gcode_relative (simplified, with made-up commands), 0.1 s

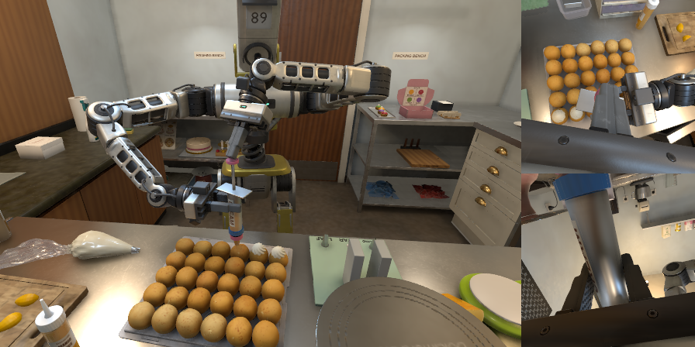R 457 -72 195, 26 97 0, -97 26 0, 33. L 454 -81 330, 53 -37 -76, -58 -82 0, 0. Base. Camera 1041 -57 560, -90 6 -44, 7 100 0

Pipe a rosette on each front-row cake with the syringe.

T1 G91 G1 X0.7 Y1.4 Z0.3 A0.2 B0.1 C0.0 S0.0
T2 G91 G1 X1.3 Y1.0 Z-0.2 A0.0 B0.0 C0.0 S0.1
